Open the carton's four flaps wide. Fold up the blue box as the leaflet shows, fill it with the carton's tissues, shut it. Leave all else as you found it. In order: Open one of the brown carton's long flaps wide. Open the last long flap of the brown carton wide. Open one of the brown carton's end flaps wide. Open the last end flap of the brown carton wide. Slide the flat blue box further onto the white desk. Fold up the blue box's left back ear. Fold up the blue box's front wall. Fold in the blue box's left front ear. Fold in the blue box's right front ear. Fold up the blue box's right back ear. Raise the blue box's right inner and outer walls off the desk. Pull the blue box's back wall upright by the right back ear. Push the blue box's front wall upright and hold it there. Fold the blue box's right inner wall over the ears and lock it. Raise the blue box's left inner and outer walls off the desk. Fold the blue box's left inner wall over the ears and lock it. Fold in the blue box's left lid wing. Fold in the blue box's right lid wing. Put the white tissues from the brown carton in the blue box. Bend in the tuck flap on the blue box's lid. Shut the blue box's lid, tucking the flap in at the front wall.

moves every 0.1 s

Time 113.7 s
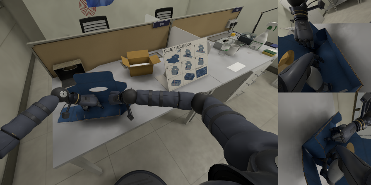C547 R468639364504573568401513492000t518537605i520550607m507545563r490543556l478542551e567591322 L432647351496598518403500475050t512497624i514407626m506456573r491459565l479461558e384591266 E488548

R501509504t502515492i503486490 L494478498496494494500t503507501i501497500m500500501
Ri503485490 L494458499496492491500t502509500i501493500r500501501
Rt502516492 L493452496496491490500t500507499i500492499m500500501e485482492
Re500498501 L490458495495489489500
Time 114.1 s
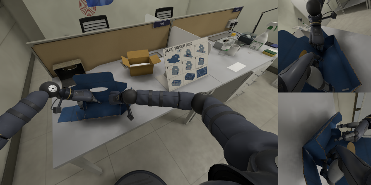C547 R468639364505573568401514492000t518536605i519550607m507545563r490543556l478542551e567591321 L430632348505599512407509465063t515506624i515399625m506457574r491460566l479461559e380586263 E488548

L485470495494488487500t500502500
L481483496494488487500
L478492496494488487500
L477496496494488487500
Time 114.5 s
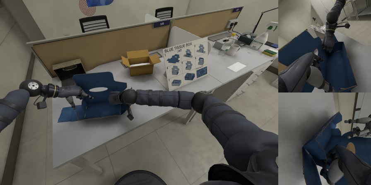C547 R468639364505573568401514492000t518536606i519550607m507545563r490543556l478542551e567591321 L423623346522597507418522447065t515508624i515401626m506457574r491460566l479461559e375584256 E488548

L478498495494488487500
L478498495495488487500
L477498495495488487500
L478498495494488487500
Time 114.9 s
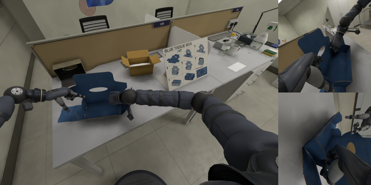C547 R468639364505573568401514492000t518536606i519550607m507545563r490543556l478542551e567591321 L414621343539592505434532432064t515508624i515401626m506457574r491460566l479461559e373584249 E488548

L478498495494488487500
L479499495494488488500
L480499496494487488500
L483501496494488487500
